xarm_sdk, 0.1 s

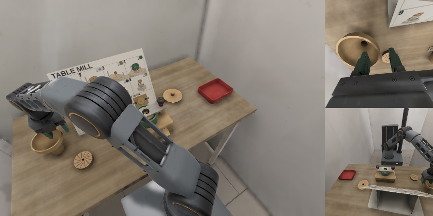R 508 313 125, 0 0 -100, 1 -100 0, 48. Base. Camera 7 128 662, 56 -33 -76, -51 -86 0
arm.set_servo_cartesian([508.4, 313.2, 124.6, 179.9, -0.2, 0.5])
arm.set_gripper_position(437)
base.move(0.0, 0.0, 0.0)

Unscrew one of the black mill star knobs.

arm.set_servo_cartesian([505.1, 297.2, 165.7, 179.9, -0.2, -3.2])
